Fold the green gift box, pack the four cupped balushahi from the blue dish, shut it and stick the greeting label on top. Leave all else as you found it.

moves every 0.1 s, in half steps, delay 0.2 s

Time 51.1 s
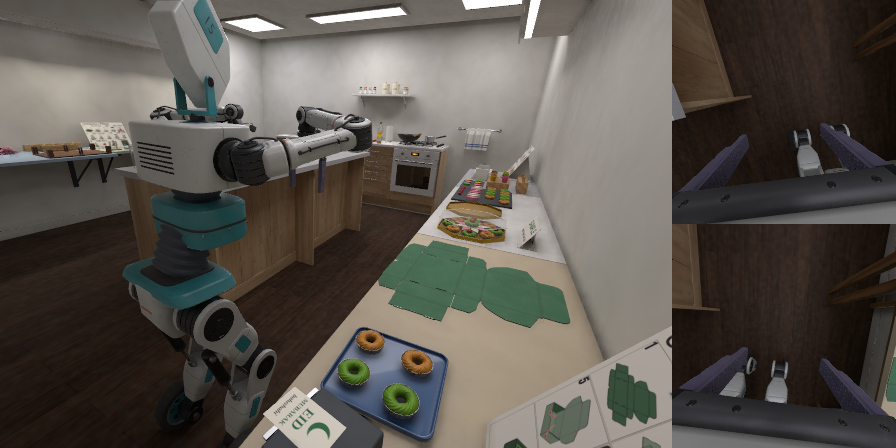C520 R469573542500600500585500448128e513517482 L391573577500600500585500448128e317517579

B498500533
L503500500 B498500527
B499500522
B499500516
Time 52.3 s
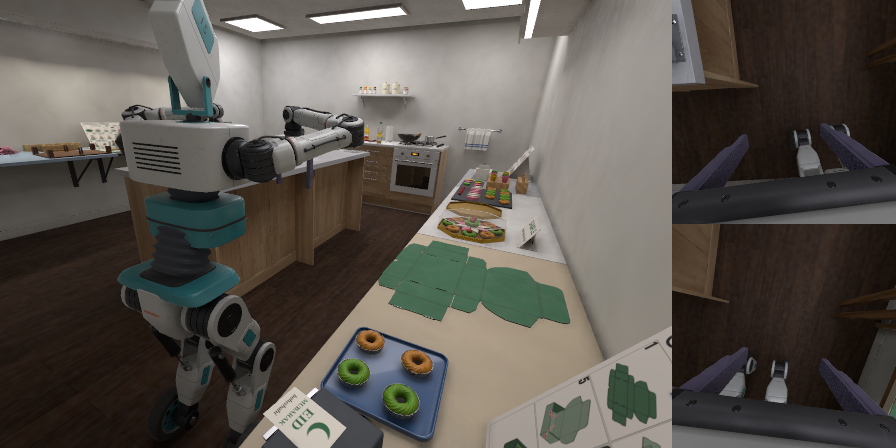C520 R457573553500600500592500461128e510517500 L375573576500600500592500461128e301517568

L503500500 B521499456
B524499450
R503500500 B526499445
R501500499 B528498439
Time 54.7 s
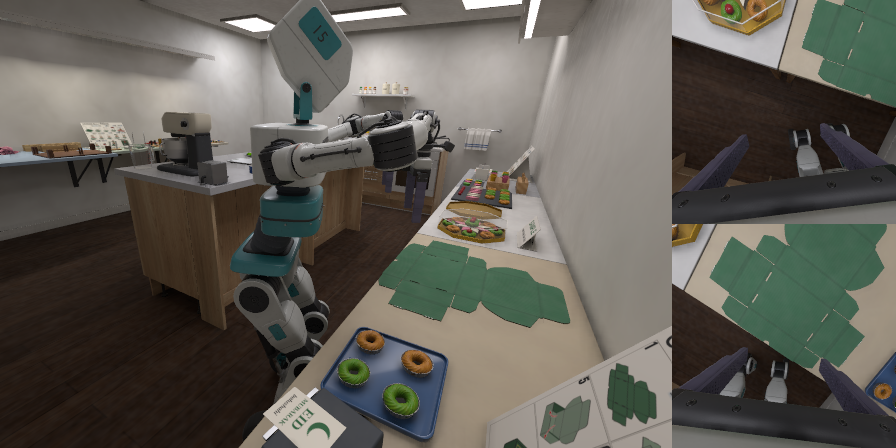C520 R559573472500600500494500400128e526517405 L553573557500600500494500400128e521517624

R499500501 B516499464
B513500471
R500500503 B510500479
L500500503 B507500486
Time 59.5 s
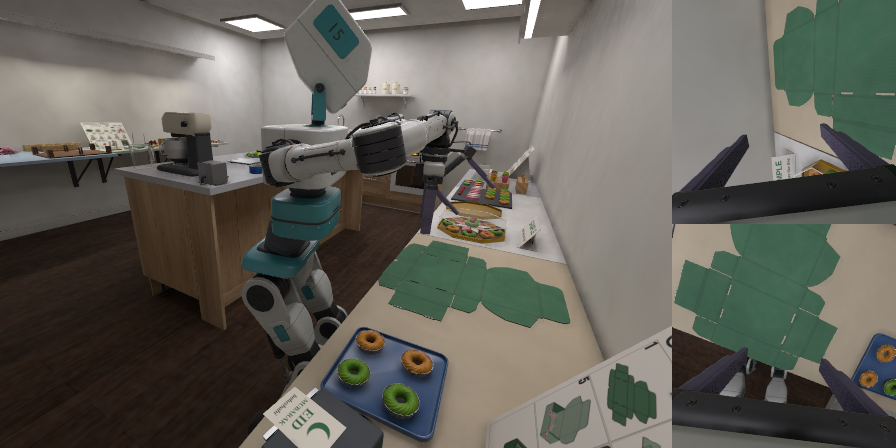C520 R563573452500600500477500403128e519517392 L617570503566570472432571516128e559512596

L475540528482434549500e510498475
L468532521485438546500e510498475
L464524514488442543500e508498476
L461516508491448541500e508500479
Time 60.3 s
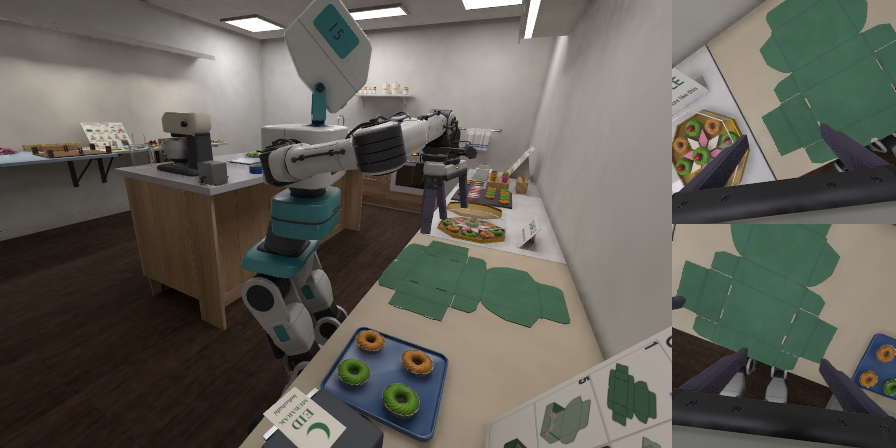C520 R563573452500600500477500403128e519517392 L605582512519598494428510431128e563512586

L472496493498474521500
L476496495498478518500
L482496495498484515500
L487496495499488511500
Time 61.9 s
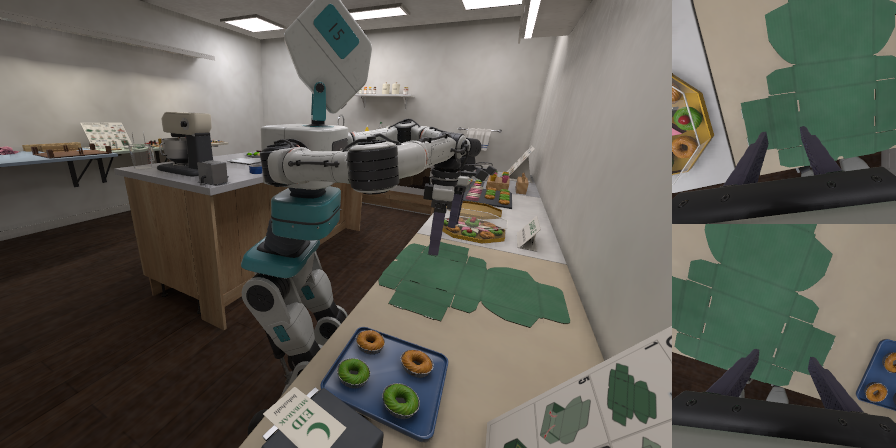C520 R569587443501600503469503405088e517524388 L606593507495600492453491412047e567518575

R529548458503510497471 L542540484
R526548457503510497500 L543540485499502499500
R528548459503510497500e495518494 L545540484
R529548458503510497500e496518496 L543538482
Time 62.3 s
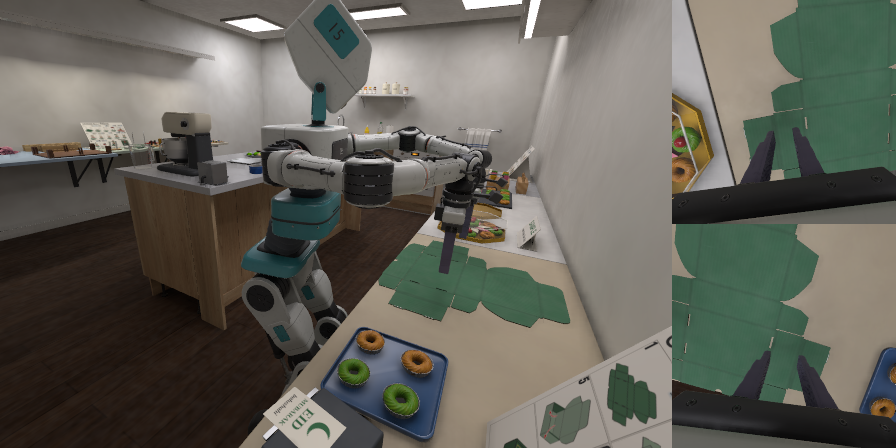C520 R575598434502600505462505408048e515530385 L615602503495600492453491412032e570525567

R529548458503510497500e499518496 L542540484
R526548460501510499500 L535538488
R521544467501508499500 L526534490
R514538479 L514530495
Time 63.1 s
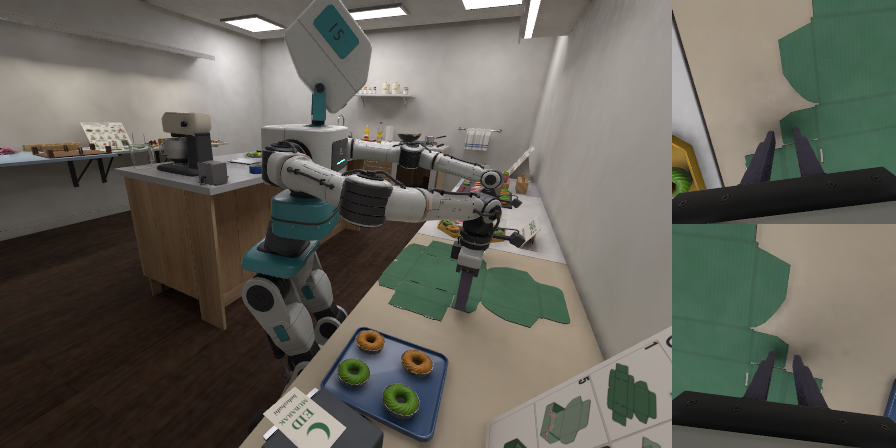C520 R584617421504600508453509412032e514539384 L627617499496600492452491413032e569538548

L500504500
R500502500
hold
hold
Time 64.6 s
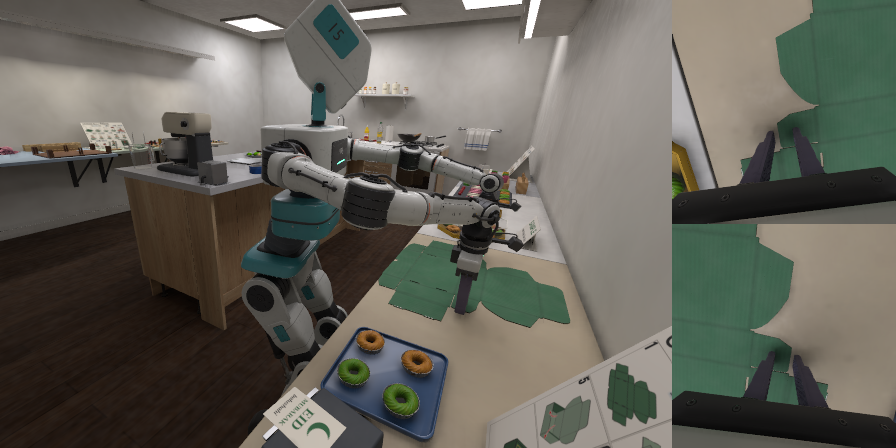C520 R585619423504600507453508412033e515540386 L626619497496600493452492413032e569540547

R504494507501500499500 L499494496
R504482507 L497484494
R504472510503500497500 L495472491e501478504
R508462515507500496500 L492464485494500503500e501476507
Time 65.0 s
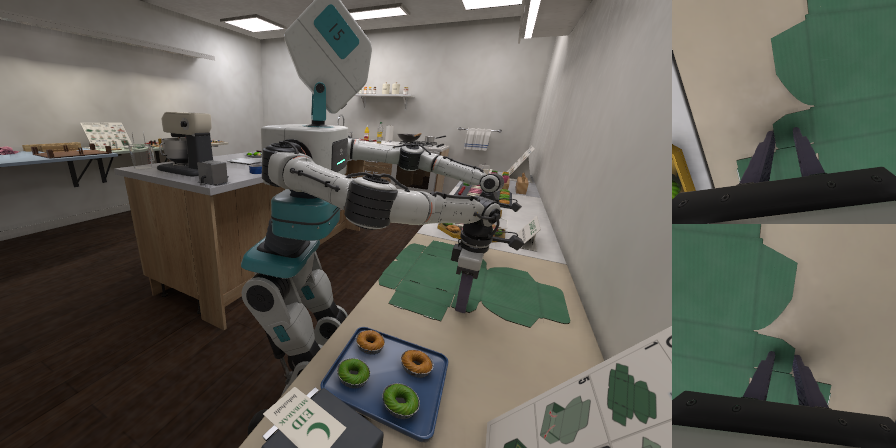C520 R586619424504600507452508412033e516540387 L625619496496600493452492413033e569539546

R512458522509500495500 L488460478490500507500e501480504
R518458532512498492500 L483458467485500508500
R523458544518498490500 L475460455482502510500
R532464560523498487500 L468466440477502513500
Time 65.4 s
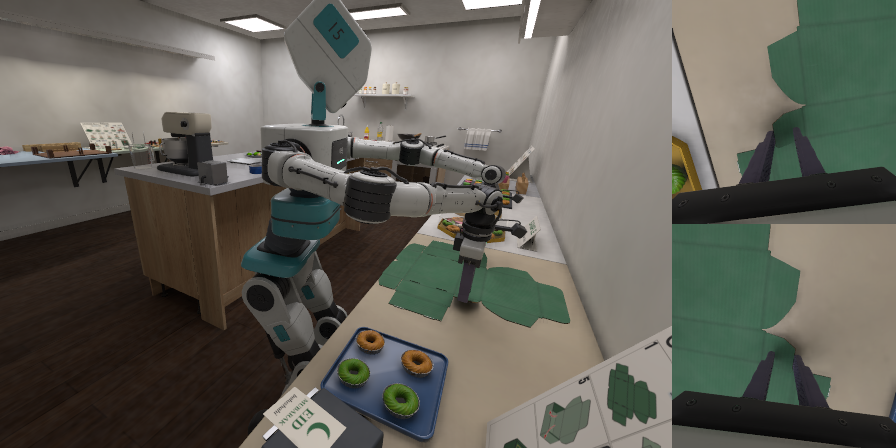C520 R587611426506599510452511413034e516538386 L624611494495599489453488413033e569535547

R538480571528500486500e503508503 L460482429475502514500
R540506574528500486500e505518506 L457506423474502516500
R538532571525498488500 L458530424475502517500
R531554558522498491500 L468554440478500514500
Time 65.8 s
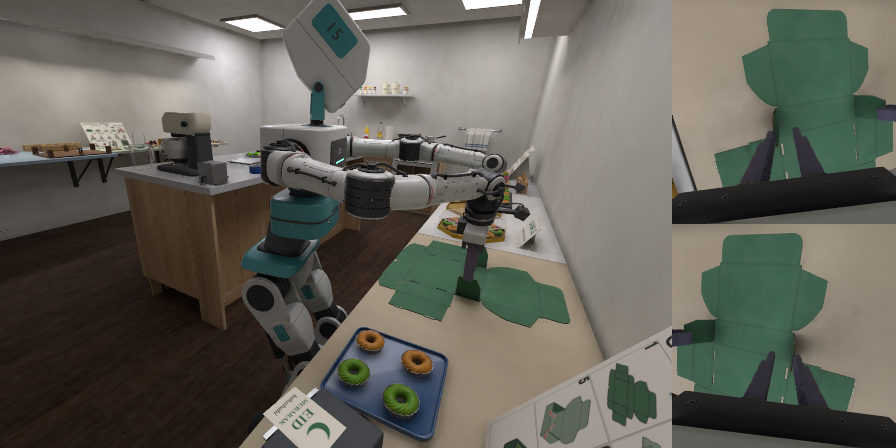C520 R593601437515596525454529416032e516536387 L618601483488596475454472416031e569532548

R523566541517500492500 L478566458482498510500
R520544534515500489500 L483544467483500508500
R510538523512500492500 L487538477488500505500
R507526510 L494528487494500503500
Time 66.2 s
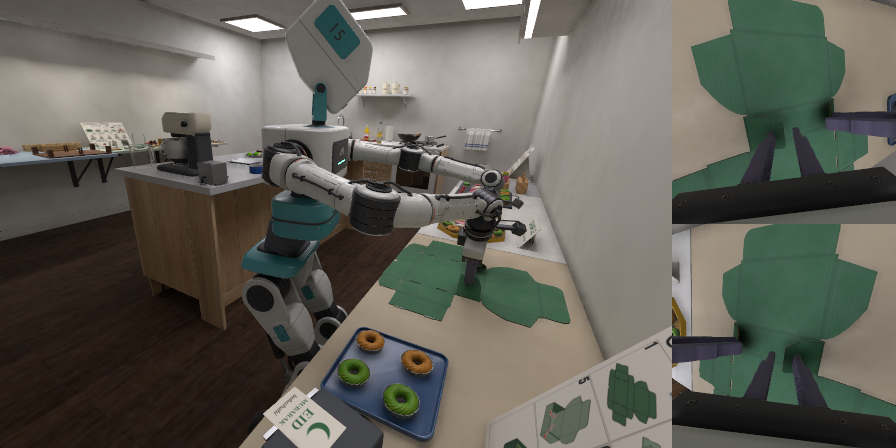C520 R600611449521590539457544421032e518544389 L612611471479589461457455421032e569540546

R501504501 L500504497500500500500
R492470485493500504500 L508470515509500495500
R477434469482500510500e502446493 L515434535518500490500e511440527
R453418454474500513500e494430484 L515418567523500487500e513422545
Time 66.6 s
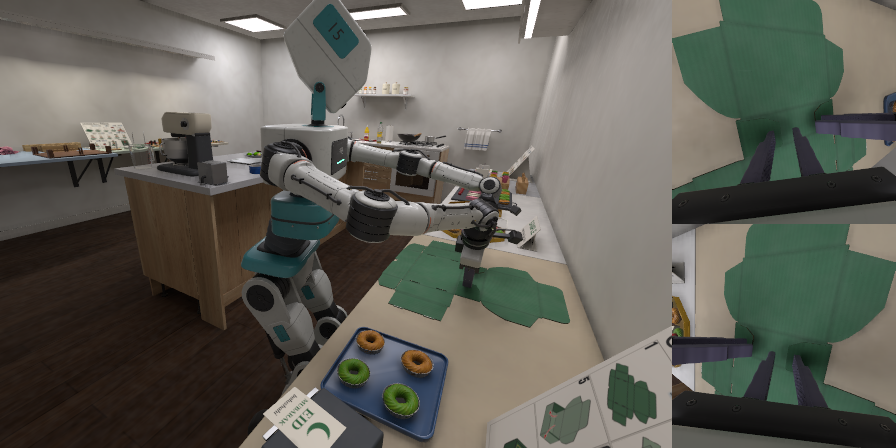C520 R600614450522588542458547422032e518548389 L611614469478588459458453423031e568544544

R432430451472500514500 L506428584526500487500
R429462467481500512500 L489464577520500490500
R434494490488500508500 L473494560513500494500
R438510503491500508500 L466510552507500496500
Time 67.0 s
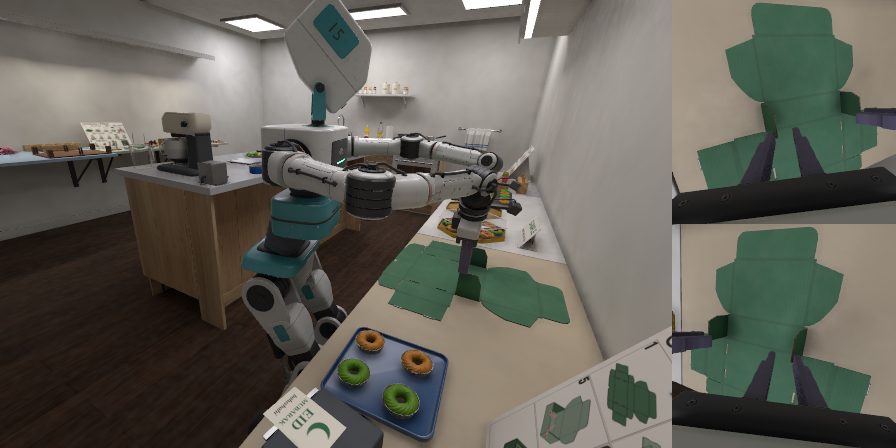C520 R589599441515596525455529416032e516536386 L613598484487596474454471416032e570530554

R435510505493500507500 L462510553507500496500
R412514507490500507500 L448512571510502496500
R389518509487500509500e464490476 L432518589514502495500e481476590
R378524511487500509500e464490478 L426524597513500494500
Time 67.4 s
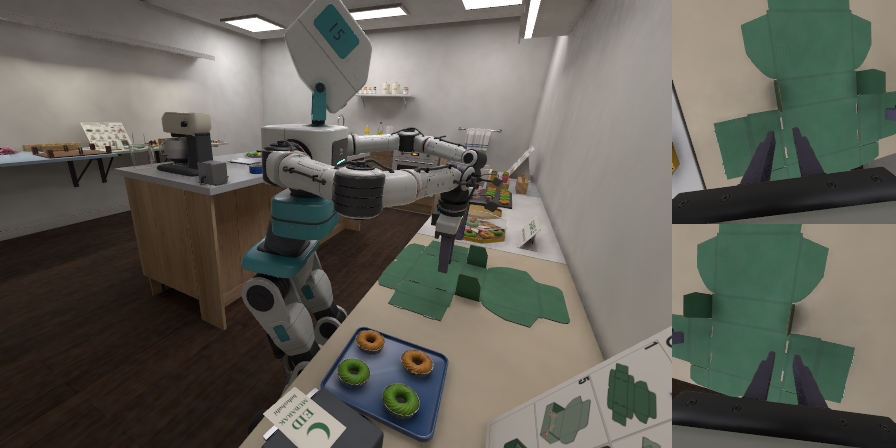C520 R575600441511598519453522414032e510534382 L605600496491598481453479414032e570526569

R382530513488500508500 L427530596513500494500
R393552513491500508500 L432552583511500498500
R413568514 L443568565e480516556
R449550509 L467552538
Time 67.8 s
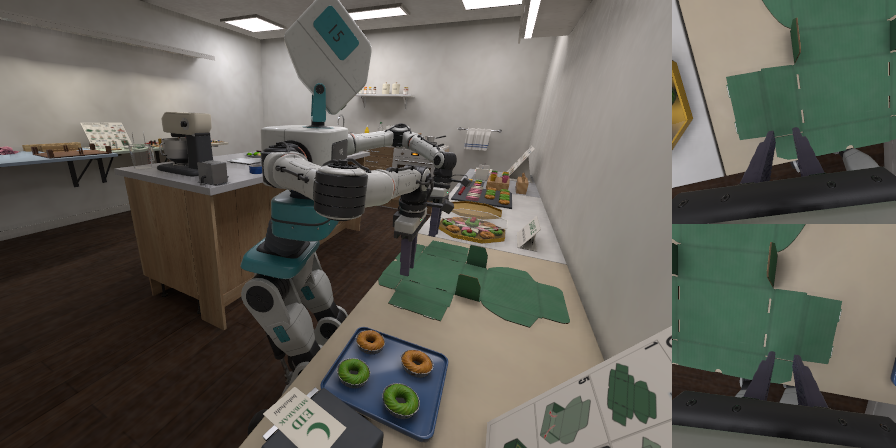C520 R549606443506599509452511413032e502533377 L589606516497599490452490413032e564523589

R483516502499498501500 L489518512
R497502500
hold
R501502501 L500500500
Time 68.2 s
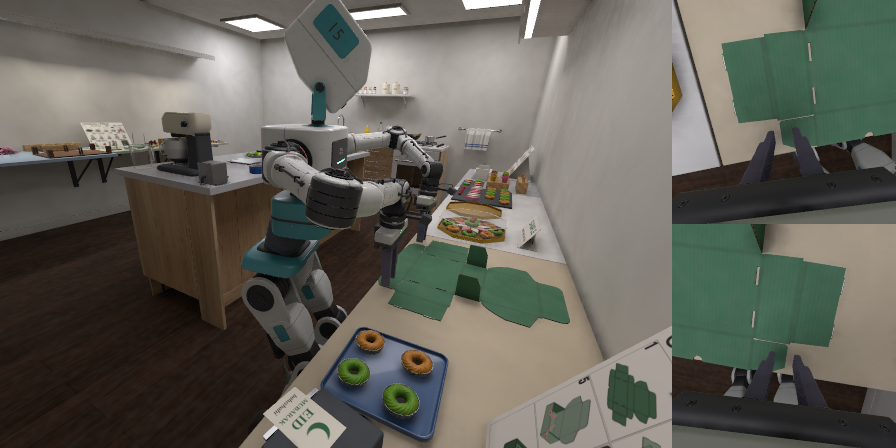C520 R540614445504600507453509412032e500537375 L583615523496600492452491413032e561525597

R501512501 L500510500
R500524500 L499522501
R500526500 L500526503
R501520501 L500520500
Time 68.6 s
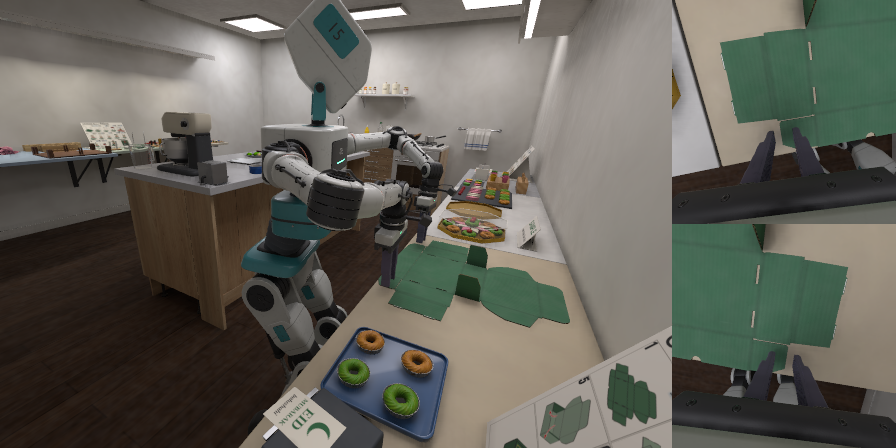C520 R540616445504600507453508412032e500537375 L583616523496600492452491413032e562526596

R505510509 L495510491
R509502519 L491502481
R510502520 L491502481
R508502512 L494500487
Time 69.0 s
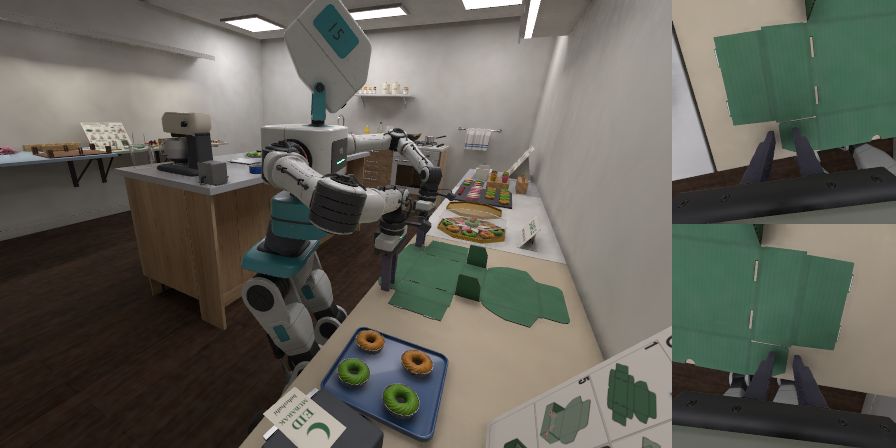C520 R540619446504600507453508412033e501539376 L582619522496600492452491413032e562528595

R505498506
R504494504 L497494494
R504484504 L496484493
R505472509503500497500 L495474491
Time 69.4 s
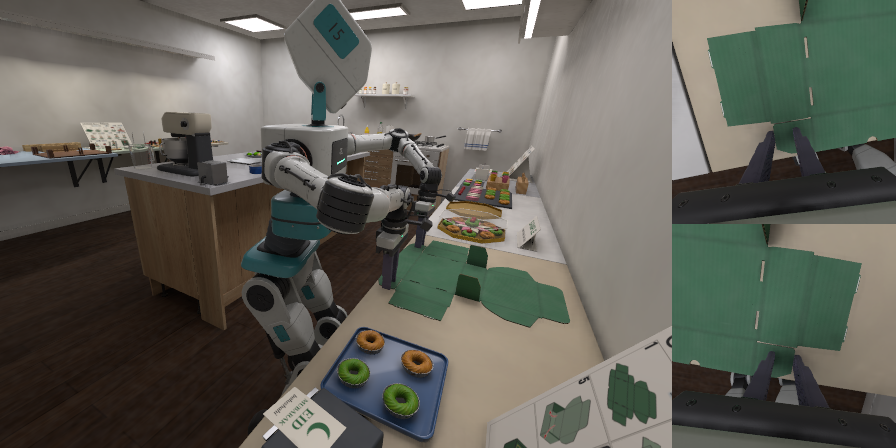C520 R542619448503600506453507412033e505540378 L581619520496600493452492412033e563528593

R508464515507500496500 L491464487494500503500
R510460520510500493500 L487460480490500504500e494484508
R517456531515500492500 L482458468485502508500e495488507
R523458544518500490500 L475460458482502510500e497494506
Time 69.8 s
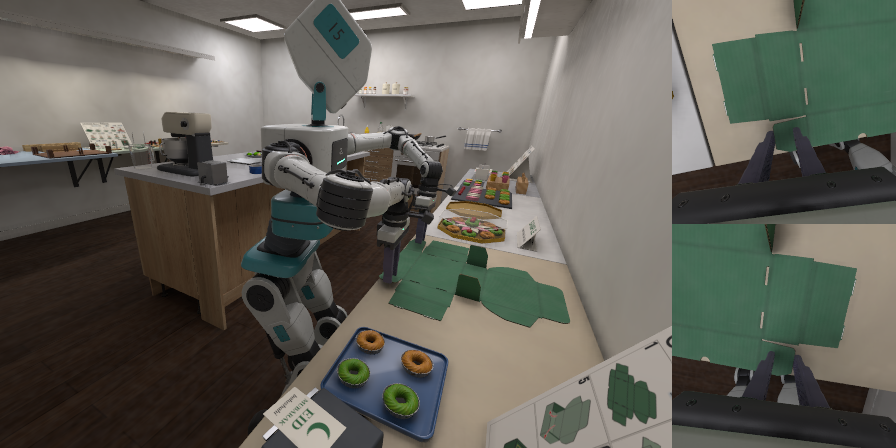C520 R542613449504600508452510413035e504538378 L581613519496600491453490412034e563526594

R533466557523500487507 L467468443477500513507e498504504
R539480570529498484500 L461482430471500516500e501518501
R543504577531498483500 L456506424469500517500e504530499
R542530573528500486500 L460532429472502517510e507538493
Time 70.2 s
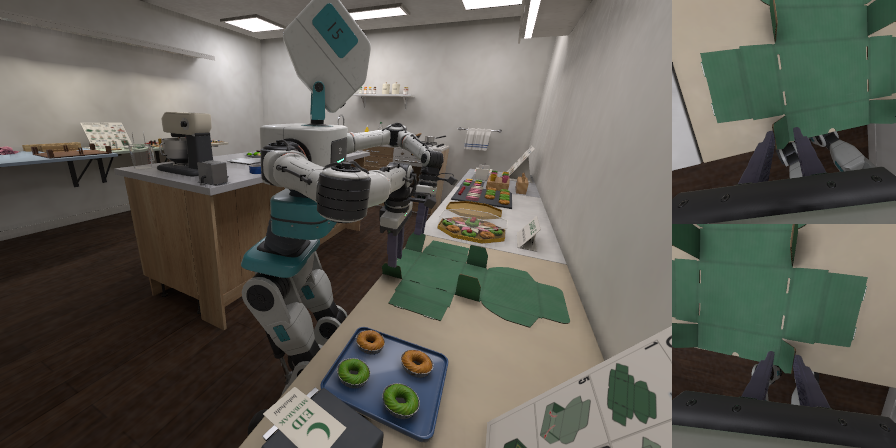C520 R547603457511598519453522414034e504535378 L576603511490598480453478414033e562523595

R533554557523500490500 L469554445478502514500
R525564542517500492500 L479572462484500512493
R518544532515500489500 L482546465483500508500
R509538522512500492500 L486538478487500504500
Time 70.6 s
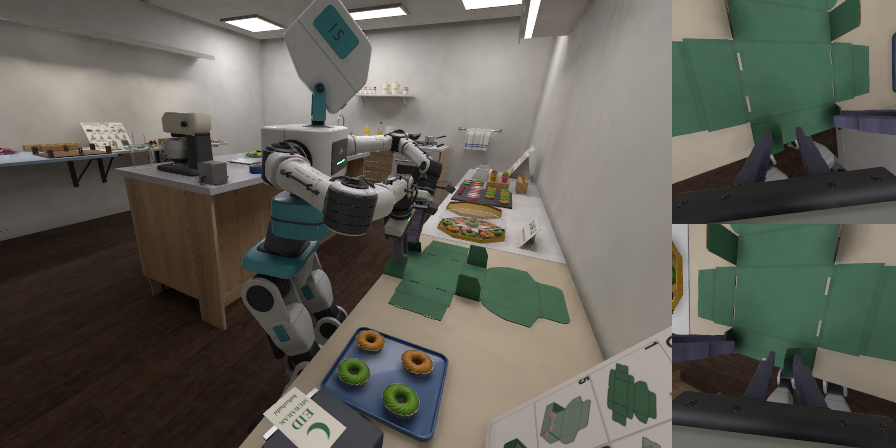C520 R554609471519591537456541420032e507541380 L569609497480591464456459420042e563529593

R507526510 L493524490
R501506501 L501504499
R496478490492500500500e507478502 L507478510506500495500
R488454478482500501500e514458504 L513454523512498486500
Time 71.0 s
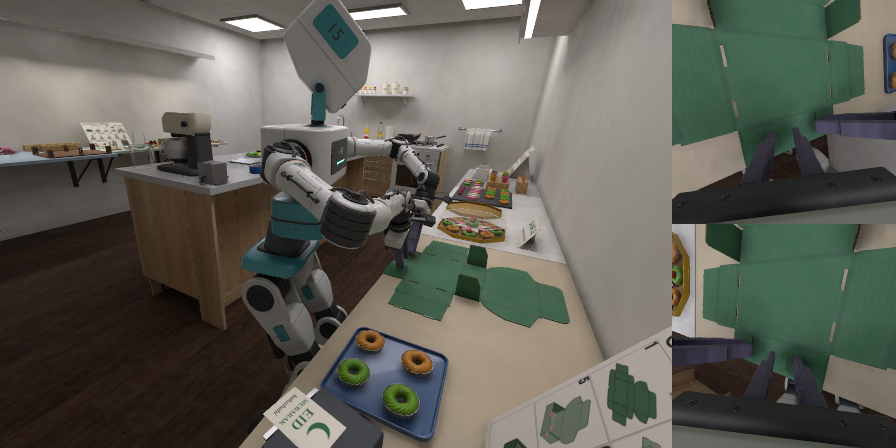C520 R556615475523588542458548423032e506547380 L566615493478588458457452423032e564536593

R482454471472502496500e519454507 L515454532510496472500
R479472468464504487500 L517472533508496461500
R480486466460504482500 L518486535506496459500
R483492467460506482500 L518492532506496459500
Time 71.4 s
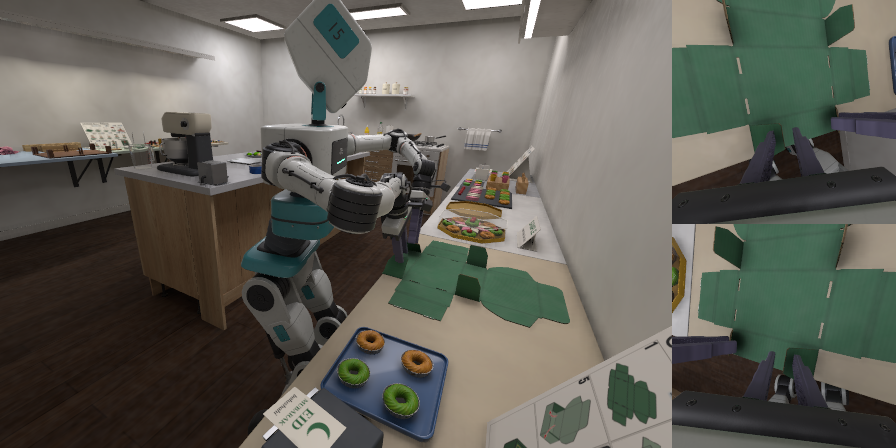C520 R553607470526593527458536417032e509540381 L569607499492593463453464420032e563528595

R486500470460508485500 L517502528508492458500
R487508474461510487500 L517510525509490459500
R487514474461512487500 L517514525510488461500
R488514475462512488500 L516512521509490462500
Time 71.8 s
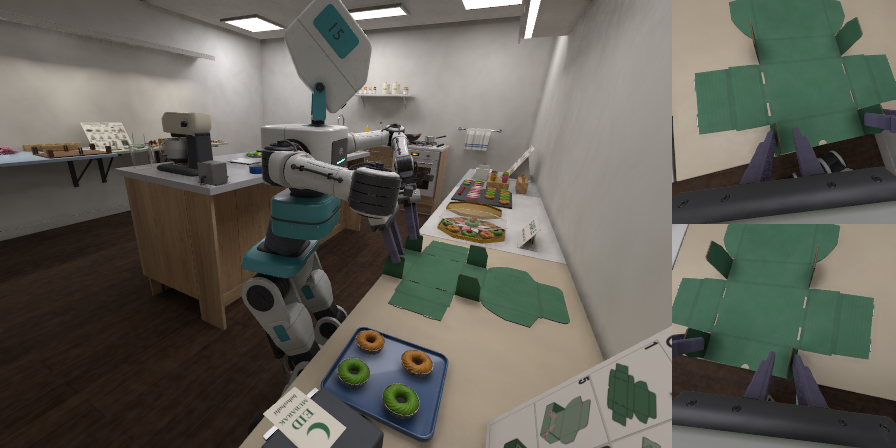C520 R550606463538592498458516411032e518536388 L573606505523592469448485416032e560523599

R494508484475506493500e540498553 L511506512504494475500e511504476
R499502496
hold
hold
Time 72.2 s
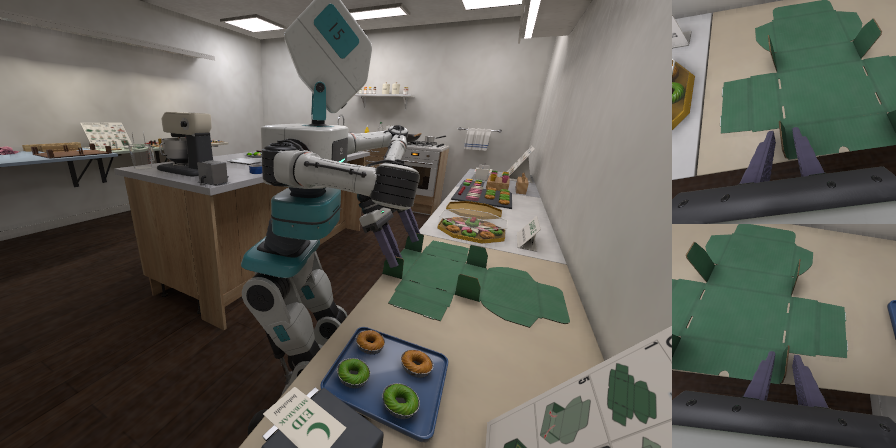C520 R548608459544586476453500412032e530536402 L575608509544586475452500412032e562525595

R500502500500500500468 L500500500501500501468
hold
hold
hold
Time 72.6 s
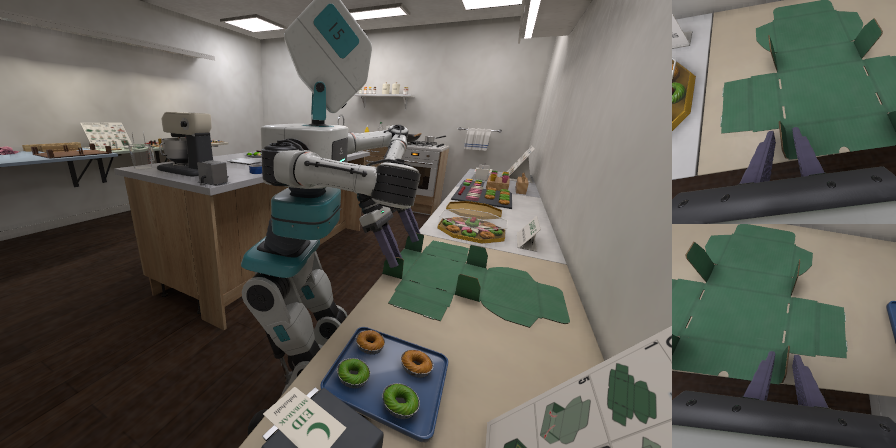C520 R548608459544586476453500412032e530536402 L575608509544587476452500412032e562524594

hold
hold
R499500499501502504500 L501502501501498501500
R504500496510502520500 L508502500510498518500
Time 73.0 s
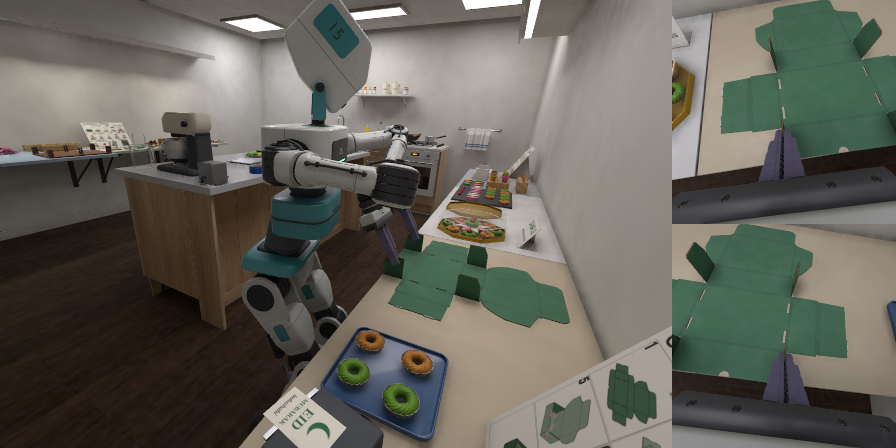C520 R548608459544586476453500412002e530536402 L575608509544587476451500413002e563524594

R509500492521500538500 L511502498521500535500
R510500491526500547500 L513502496526500544500
R510502491525500548500 L514504495529498544500
R513502491525500548500 L517504495528498542500
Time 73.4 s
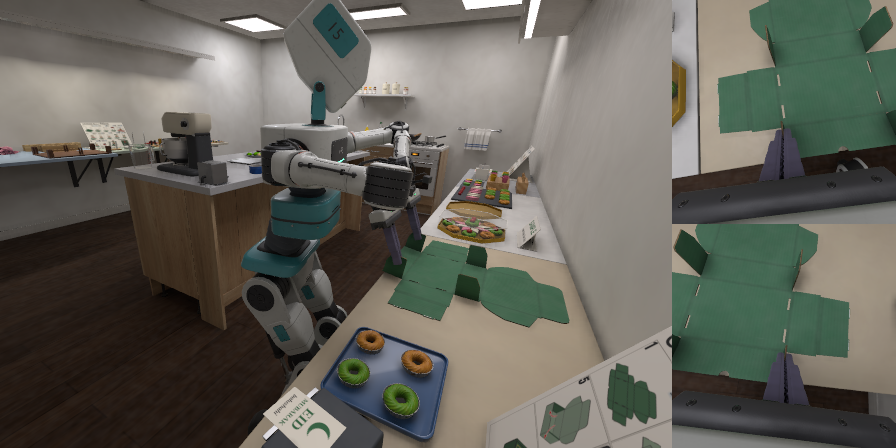C520 R550607458528595485452500412002e525534396 L577607508527595484451499413002e563520591

R515502489525500545500 L519506494526500541500
R513504491519500536500 L516506494520500534500
R512504492514500528500 L513508496516500523500
R510504493513500523500 L510508496515500519500
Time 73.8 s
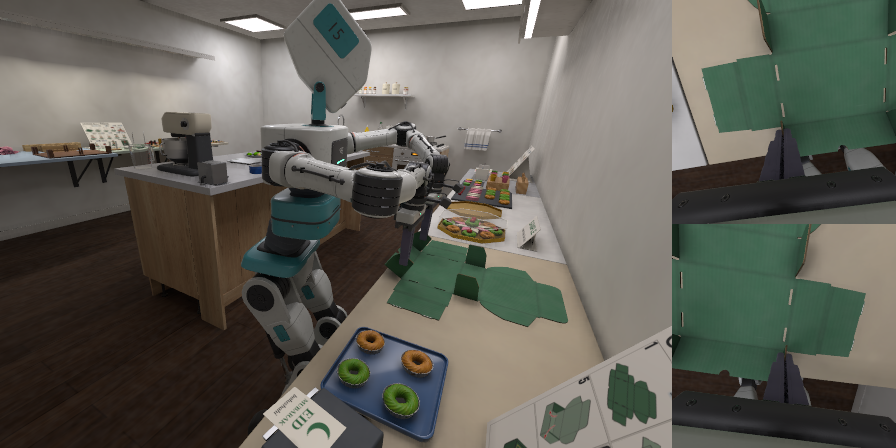C520 R553607457495600503452500412002e519536389 L580606506494600503452499412002e567520577

R510504493513500523500 L512508495515500519500
R510506493512500522500 L514508495513500520500
R512506492512498522500 L514510495512500519500
R512506492512498522500e516508518 L514510495512500519500
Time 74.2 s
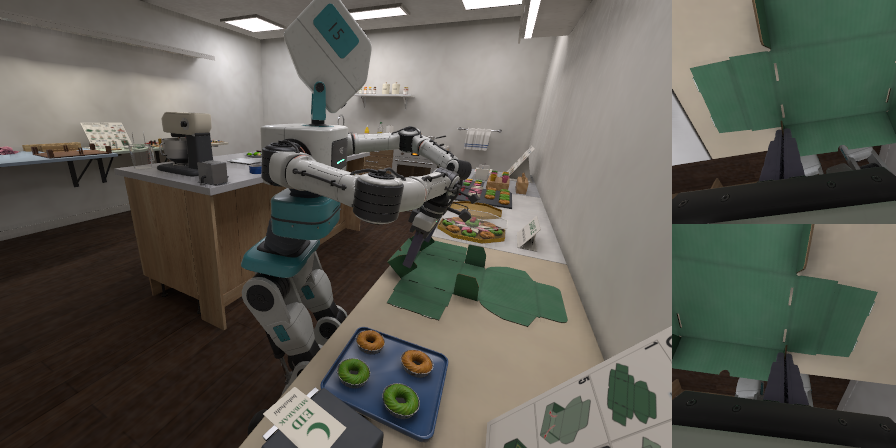C520 R555607455477596513452501412002e520539390 L582607505476596513452500412002e570525565

R515508489510500520500 L517512492512500516500
R523520484505500512500 L526522487508500509500
R534532480 L536536483
R536550478 L541554479
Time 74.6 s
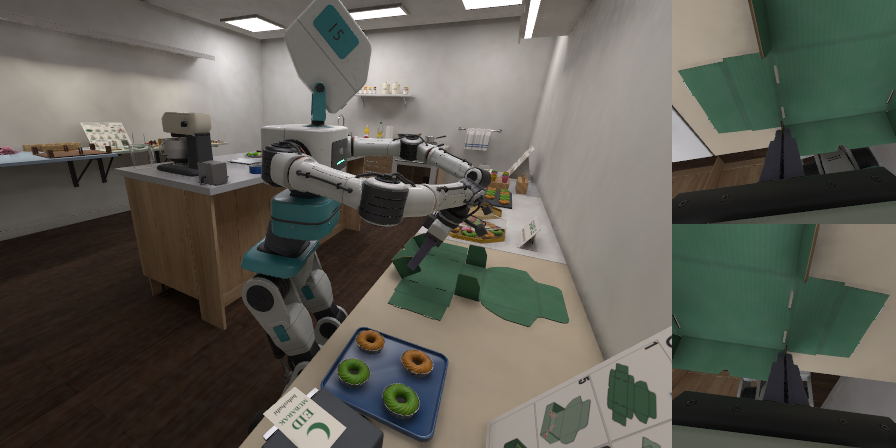C520 R558608454462590522452501412002e523542394 L585607503461590520452499412002e570531552

R535558479496500496531 L536562483497500494531
R522546486 L522548491497502494500
L509530498
hold
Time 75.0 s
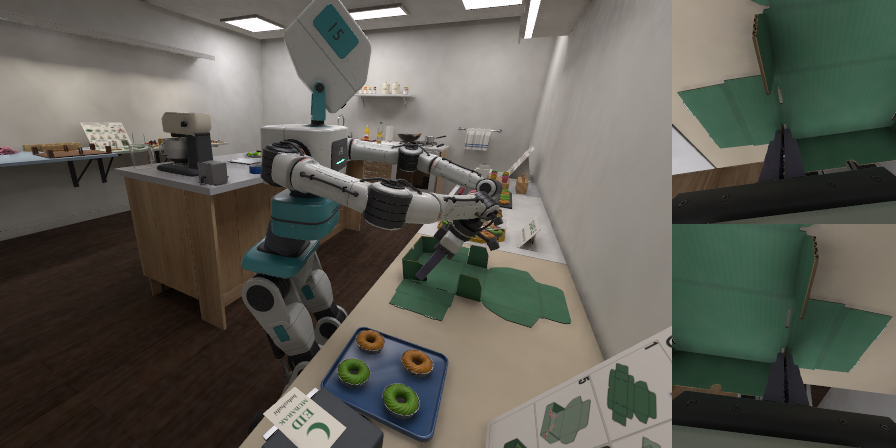C520 R564614450459588523452500412003e527545399 L592614500459589521453499412003e567539538

hold
hold
hold
hold
